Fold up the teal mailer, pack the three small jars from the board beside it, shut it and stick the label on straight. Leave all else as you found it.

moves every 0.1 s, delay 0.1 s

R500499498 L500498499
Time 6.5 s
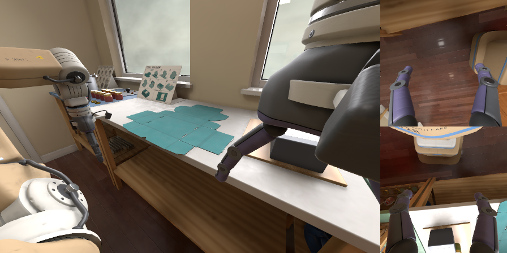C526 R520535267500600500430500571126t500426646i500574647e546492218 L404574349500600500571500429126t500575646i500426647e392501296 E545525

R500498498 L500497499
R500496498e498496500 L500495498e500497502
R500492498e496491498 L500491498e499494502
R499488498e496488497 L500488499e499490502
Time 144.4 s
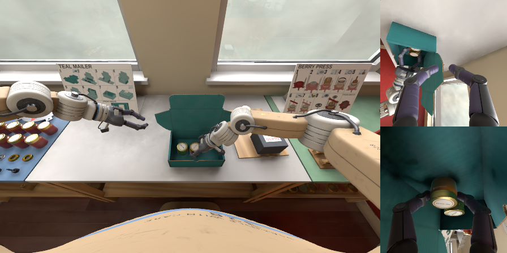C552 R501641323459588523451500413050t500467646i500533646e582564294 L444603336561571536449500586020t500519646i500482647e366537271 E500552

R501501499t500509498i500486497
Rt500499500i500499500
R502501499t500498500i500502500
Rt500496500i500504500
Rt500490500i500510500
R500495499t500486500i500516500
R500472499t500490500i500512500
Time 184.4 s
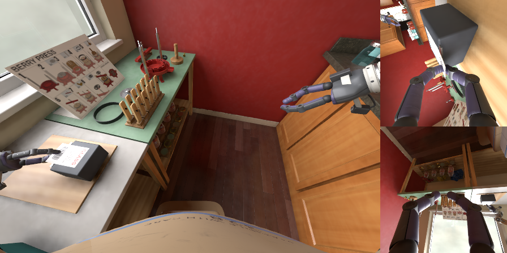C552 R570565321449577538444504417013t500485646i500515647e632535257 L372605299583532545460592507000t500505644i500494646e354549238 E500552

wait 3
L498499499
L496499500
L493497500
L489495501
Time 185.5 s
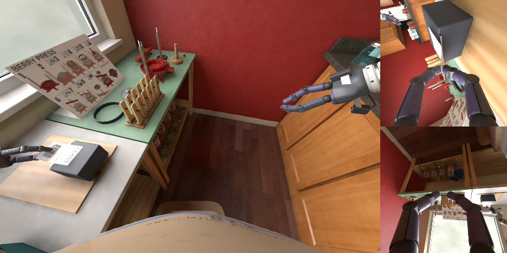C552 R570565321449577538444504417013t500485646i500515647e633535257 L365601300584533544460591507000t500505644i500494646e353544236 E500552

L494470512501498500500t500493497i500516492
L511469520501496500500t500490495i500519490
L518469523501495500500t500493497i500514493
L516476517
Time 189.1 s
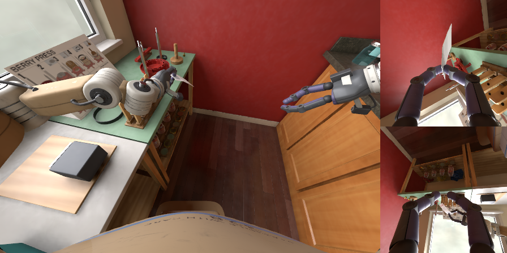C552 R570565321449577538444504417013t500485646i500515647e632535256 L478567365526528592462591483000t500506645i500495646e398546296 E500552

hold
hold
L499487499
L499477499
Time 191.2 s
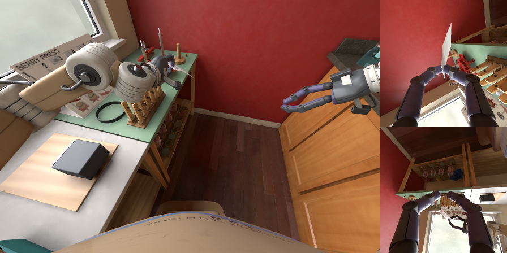C552 R570565321449577538444504417013t500485646i500515647e632535256 L478556365526528592462591483000t500506645i500495646e402547297 E500552

B506492546
B507490553
B507489560
B508488567
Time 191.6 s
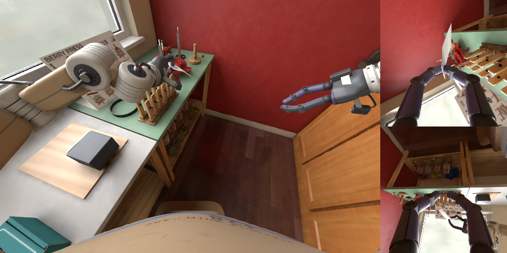C552 R570565321449577538444504417013t500485646i500515647e632535256 L478557365526528592462591483000t500506645i500495646e402547297 E500552

B509487571
B510486577
B511486579
B511486579
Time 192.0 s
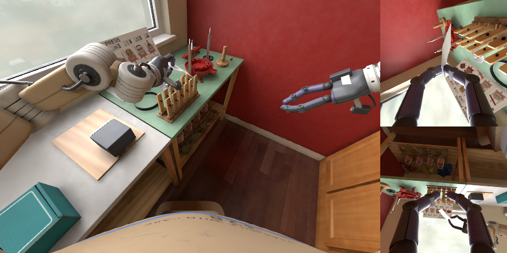C552 R570565321449577538444504417013t500485646i500515647e632535256 L478557365526528592462591483000t500506645i500495646e402547297 E500552

B511486580
B510486580
B510486580
B510487576
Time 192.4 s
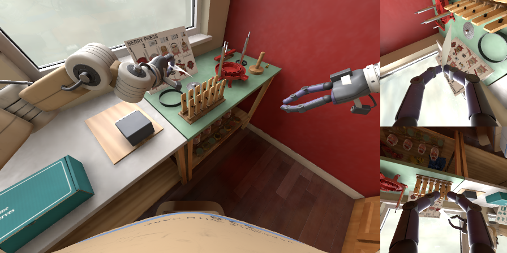C552 R570565321449577538444504417013t500485646i500515647e632535256 L477557364526528592462591483000t500506645i500495646e402547297 E500552

B509488570
B508488565
B508489557
B507491550
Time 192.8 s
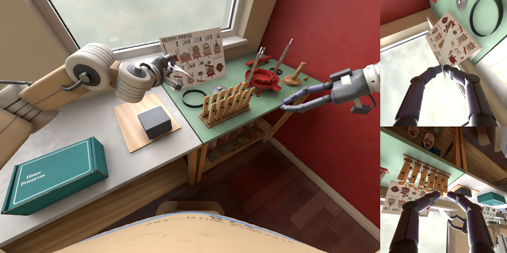C552 R570565321449577538444504417013t500485646i500515647e632535256 L478557364526528592462591483000t500506645i500495646e402547296 E500552

B506492545
B504494535
B503496525
B502497516
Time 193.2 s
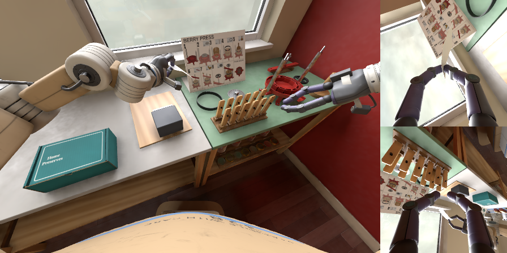C552 R570565321449577538444504417013t500485646i500515647e632535256 L477557364526528592462591483000t500506645i500495646e402547296 E500552

B501498507
B500499505
B499498511
B499497520
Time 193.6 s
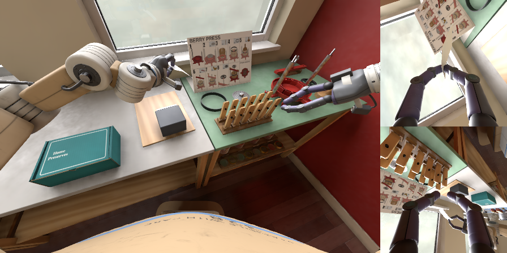C552 R570565321449577538444504417013t500485646i500515647e632535256 L478557364526528592462591483000t500506645i500495646e402547297 E500552

B498495528
B498493536
B498492543
B498491550
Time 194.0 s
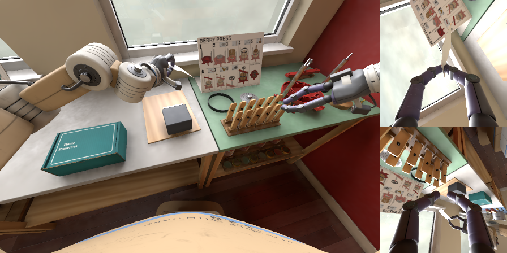C552 R570565321449577538444504417013t500485646i500515647e632535256 L478557364526528592462591483000t500506645i500495646e402547297 E500552

B498490558
B498489565
B497488569
B497487574
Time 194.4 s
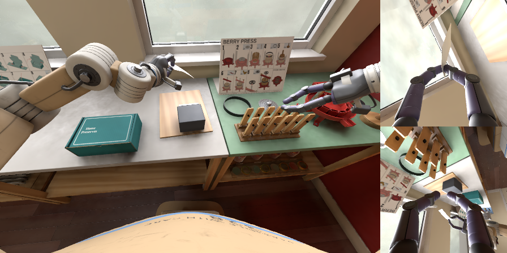C552 R570565321449577538444504417013t500485646i500515647e632535256 L478557364526528592462591483000t500506645i500495646e402547297 E500552

B497486577
B497486580
B497486579
B497485583
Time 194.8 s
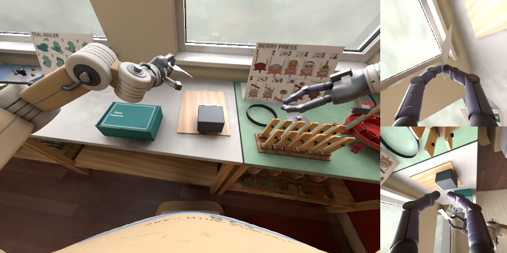C552 R570565321449577538444504417013t500485646i500515647e632535256 L478556364526528592462591483000t500506645i500495646e402547297 E500552

B497485582
B497486583
B497486579
B497486576
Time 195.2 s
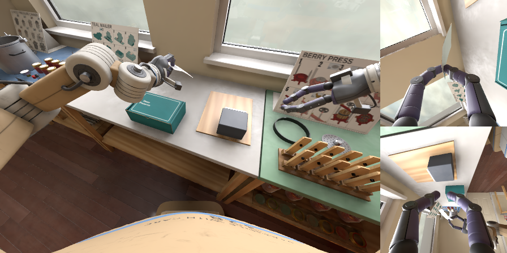C552 R570565321449577538444504417013t500485646i500515647e632535256 L478556364526528592462591483000t500506645i500495646e402547297 E500552

B497487574
B497488571
B497489565
B498489560
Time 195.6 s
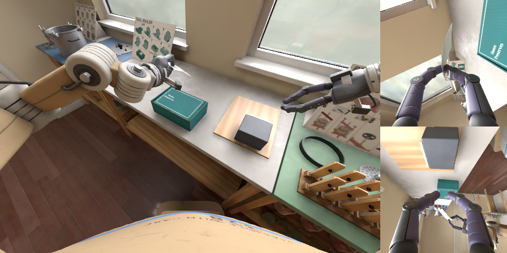C552 R570565321449577538444504417013t500485646i500515647e632535256 L478556364526528592462591483000t500506645i500495646e402547297 E500552

B498490552
Lt500492496i500513493 B498492546
B498493539
B498495530
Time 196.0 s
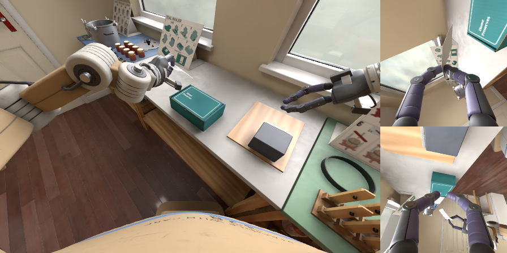C552 R570565321449577538444504417013t500485646i500515647e632535256 L478557364526528592462591483000t500506645i500495646e402547297 E500552

B499496523
B500497515
hold
hold
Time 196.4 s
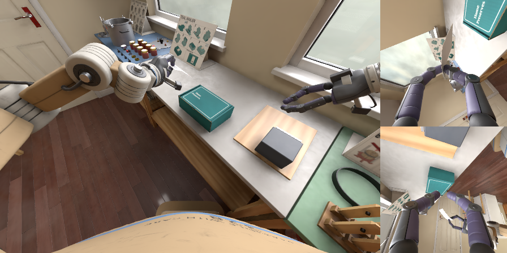C552 R570565321449577538444504417013t500485646i500515647e632535256 L478556364526528592462591483000t500506645i500494646e402547297 E500552

hold
hold
hold
R488509513e495499512 L519512499499499499500
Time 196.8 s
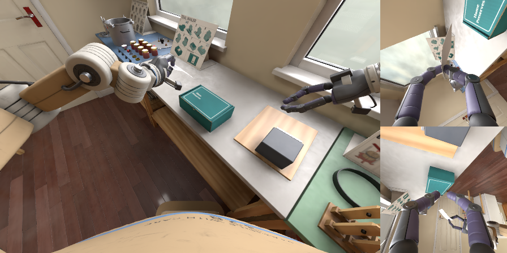C552 R570565321449577538444504417013t500485646i500515647e632535256 L478556364526528592462591483000t500506645i500494646e402547297 E500552

R478519526e489499523 L539526499498497498500e533504509
R475523532500501500500e486500527 L546532500498496498500t500491496i500515492e542500508
R474522532e484503528 L546531500499497499500t500489495i500518490e543496506
R473522531501501500500 L546531499499497498500t500487493i500522488e547497504
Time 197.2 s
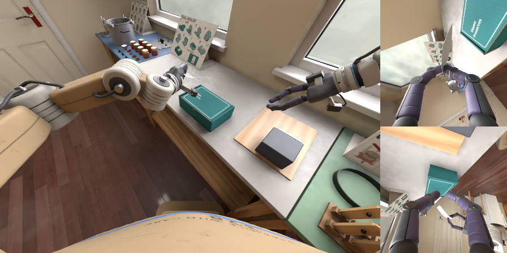C552 R563572330449578538444503417013t500485646i500515647e628534264 L491566365523530592464591479000t500506645i500494646e414549299 E500552

R473522531 L543533498498497498500t500485492i500525485e548500501
R473524531501501500500 L535540499t500483491i500527483
R474523531 L523543500499499499500t500481489i500530480
R473523532501502500500 L510534498
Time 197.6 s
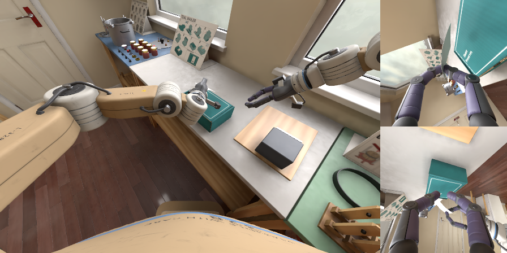C552 R552583344449577538444503417013t500485646i500515647e619538276 L509582365520532593467591476000t500506644i500495646e433549299 E500552

R475521530 L500522496
R484513517 L494515495t500484491i500527483
L494513494t500490495i500519490
L496508495t500493497i500513493
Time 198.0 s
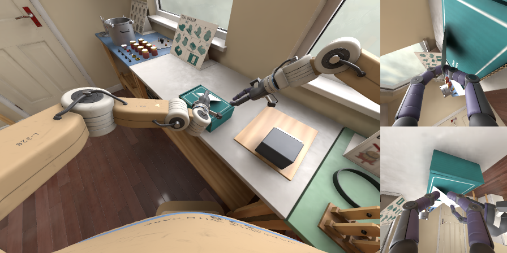C552 R543591356450577539443504418013t500485646i500515647e609542285 L511594364520532593468591475000t500505644i500495646e437552298 E500552

hold
hold
Li500514493
hold
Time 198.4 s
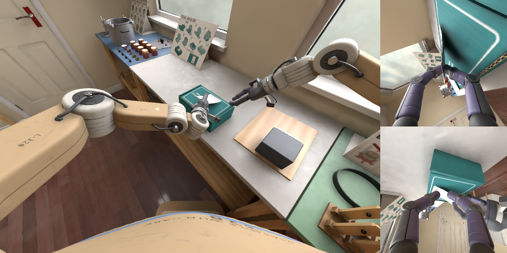C552 R543592356450577539442504418013t500485646i500515647e609542285 L511596364520532593468591475000t500506645i500494646e437552298 E500552

hold
R498498499
hold
hold
hold
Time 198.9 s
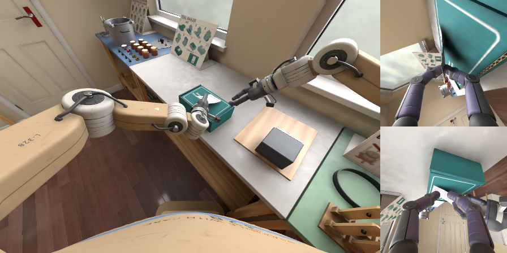C552 R543592356450577539442504418013t500485646i500515647e609542285 L511596364520532593468591475000t500506645i500494646e437552298 E500552

R486502511
R473507523
R468509529
R468509529
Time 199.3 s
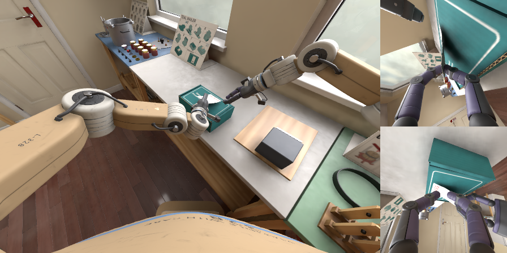C552 R535594363450577539442504418013t500485646i500515647e603543290 L510596364520532593468591475000t500506645i500494646e437552298 E500552

R470513526
R474516522
R484514513
R494510503
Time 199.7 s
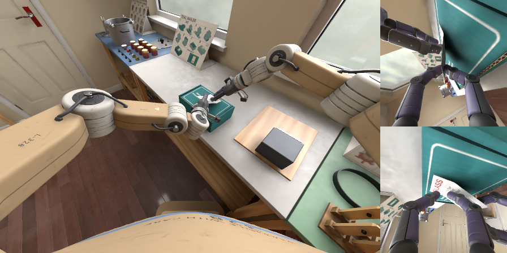C552 R524601374450577539443503418013t500485646i500515647e585543297 L511596363520532593468591475000t500506645i500494646e437552298 E500552

R499507499
R500505498
hold
hold
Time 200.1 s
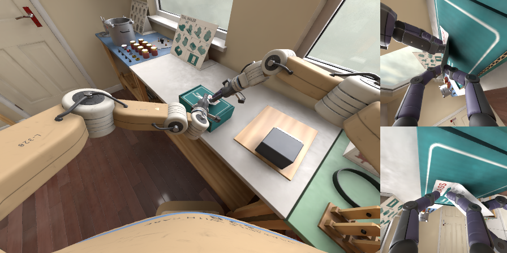C552 R524603375449577540442504418012t500485646i500513646e583545298 L511596364520532593467591475000t500506645i500494646e437552298 E500552

hold
Rt500500501i500502501
L499498500
hold
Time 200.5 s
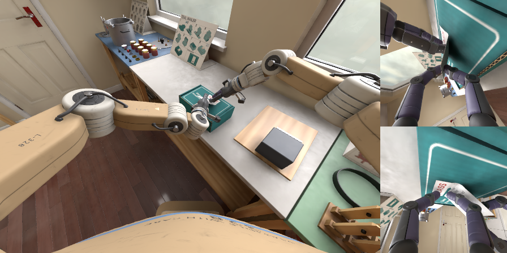C552 R524603375450577540442504419012t500485646i500514646e583545298 L511596364520532593468591475000t500506645i500494646e437552298 E500552

Ri500503501
hold
hold
Rt500498500 Lt500496499i500507497
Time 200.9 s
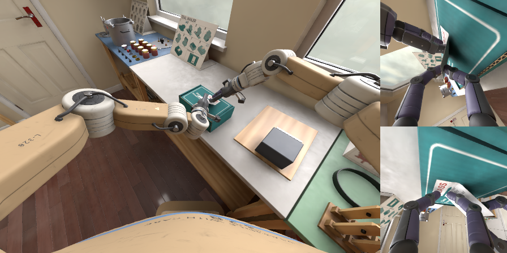C552 R524603375450577540442504419012t500486646i500514646e583545298 L511596364520532593468591475000t500506645i500494646e437552298 E500552

Lt500501500i500501500
Lt500502500i500498500
Rt500498501 Lt500504500i500496500
Lt500511501i500489500
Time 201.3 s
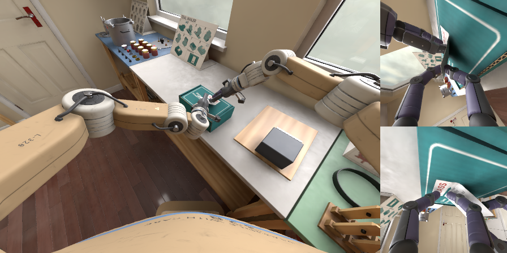C552 R524603375450577540442504419012t500485646i500514646e583545298 L511596364520532593468591475000t500507645i500493646e437552298 E500552

Ri500504502 Lt500514501i500489500
Lt500514501
Lt500510500
Lt500507500
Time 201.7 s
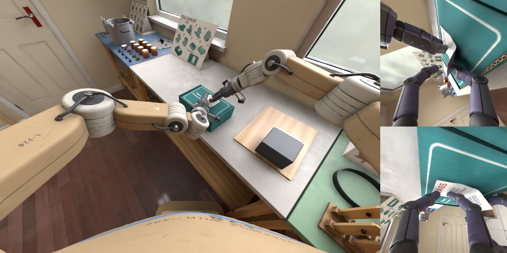C552 R524603375450577540442504419012t500485646i500514646e583545298 L511596364520532593468591475023t500522646i500482646e437552298 E500552

Rt500498501 Lt500503500
Lt500501501
Ri500505502 Lt500499501
Lt500498501
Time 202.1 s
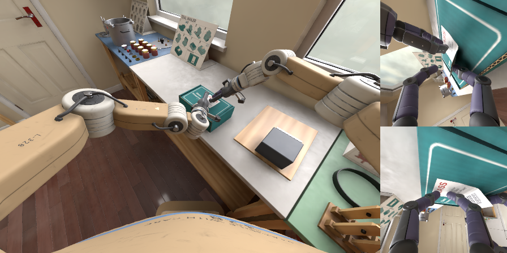C552 R524603375450577540442504419012t500485646i500514646e583545298 L511596364520532593468591475028t500526646i500481646e437552298 E500552

Lt500497500
Lt500497500
Lt500497500
Lt500497500
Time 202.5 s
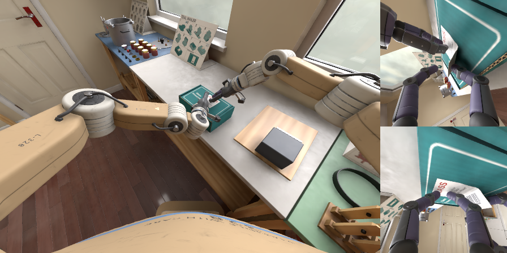C552 R524603375450577540442504419012t500485646i500514646e583545298 L511596364520532593468591475025t500523646i500481646e437552298 E500552

Rt500497501
Ri500506502 Lt500497500
L500498497
L501498496t500497499
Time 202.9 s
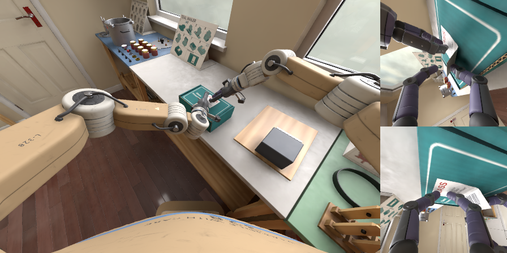C552 R524603375450577540442504419012t500485646i500514646e583545298 L511596364520532593468591475024t500521647i500481646e437552298 E500552

L502498495
L502499494
L501499492
R499498498500500500500 L499498499500500500500t500496498
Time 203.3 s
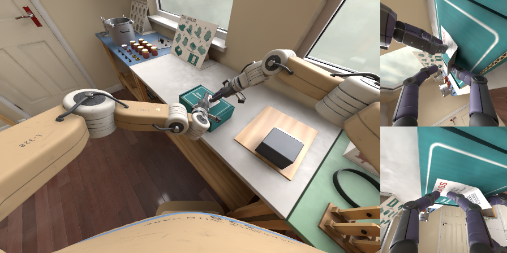C552 R524603375450577540442504419013t500485646i500514646e583545298 L511596363519532593467591475024t500522647i500481646e438553298 E500552

Ri500506502
Rt500499501
Rt500502499i500502501 Lt500497499
hold
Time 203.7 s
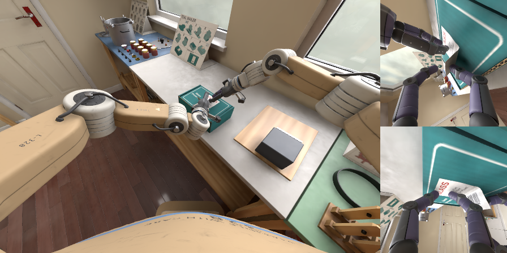C552 R524603375449577540442504419019t500483647i500518648e583545298 L511596363519532593467591475022t500520646i500481646e437553298 E500552

Ri500501501
Lt500498499
R499502498i500501500 Lt500501500
R500504498i500501500 Lt500502501
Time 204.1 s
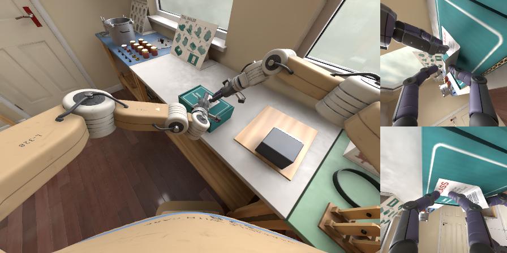C552 R524603375449577540442504419016t500485646i500517648e583545298 L511596363519532593467591475020t500518645i500481646e437553298 E500552

R500504498i500500501
Ri500500501
hold
Ri500499500
hold
L500499497
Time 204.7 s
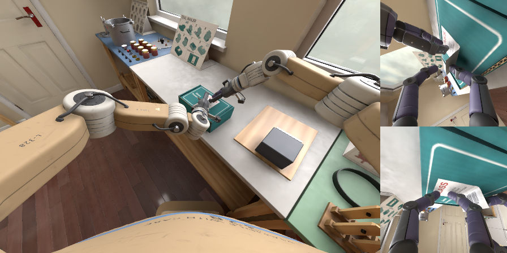C552 R523603375449576540442504418015t500485646i500516647e583545298 L511596364519532593467591475022t500520646i500481646e438553298 E500552

L500498495
L499498494
L499499494
Ri500498500 L499499493
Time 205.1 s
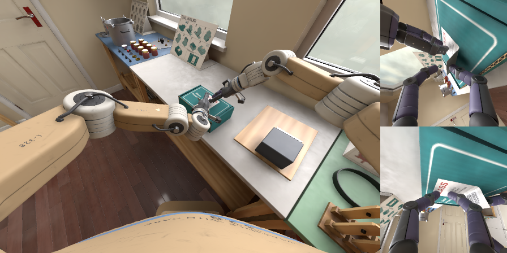C552 R523603375449576540442504418015t500485646i500516647e583545298 L511596362519532593467591475022t500520646i500481646e437553298 E500552

L499498493
L499498494
L500499494
Rt500500501 L500499494
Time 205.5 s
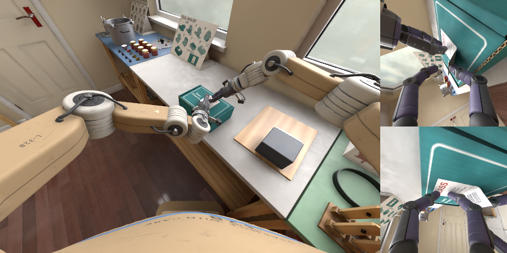C552 R523603375449576540442504418015t500485646i500516647e583545298 L511596360519532593467591475022t500520646i500481646e437554298 E500552

Ri500497501 L500498494
L499498494
Ri500497500 L499498494
Ri500497500 L499499494
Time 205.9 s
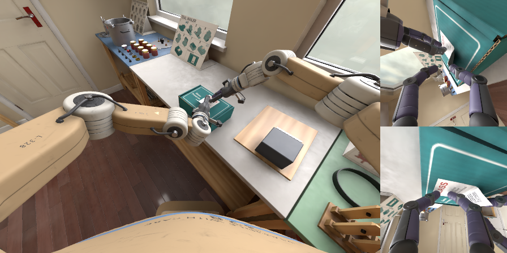C552 R523603375449576540442504418014t500485647i500515647e583545298 L511596357519532593467591475022t500520646i500481646e437554298 E500552

L499499494
Ri500497499 L499498494
Rt500500499 L500498494
L500499494
